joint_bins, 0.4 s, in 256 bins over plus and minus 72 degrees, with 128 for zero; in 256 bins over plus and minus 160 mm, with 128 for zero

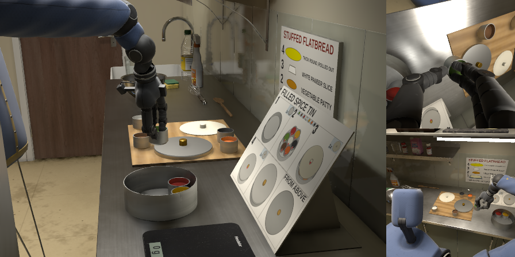R joints 124 43 -112 116 -58 26 85, 693 -97 139, 3 37 -93, 8 93 37, 6, tips 0 -17 176, 15 11 178, -15 11 178. Torso joints 584. Base. Camera 983 -1384 560, -13 94 -30, 99 13 -1

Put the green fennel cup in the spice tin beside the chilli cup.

132 137 119 119 122 139 93 0 128 128 128 128 128 128 128 128 128 128 128 128 128
